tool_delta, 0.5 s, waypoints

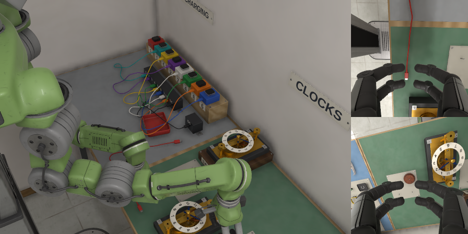R 132 984 589, 0 100 0, -33 0 94, 20, tips 18 -18 131, 18 18 131, -18 18 130, -18 -18 131. L -144 1095 823, -6 99 11, 87 0 49, 17, tips 18 16 131, 18 -16 131, -18 -16 131, -18 16 131. Base. Camera 1966, 0 68 74, 100 1 0

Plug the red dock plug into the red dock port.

R500500500500500500501t500500500i500500500m500500500r500500500 L491492562500504503501t500500500i500499500m500500500r500500500 B500500500
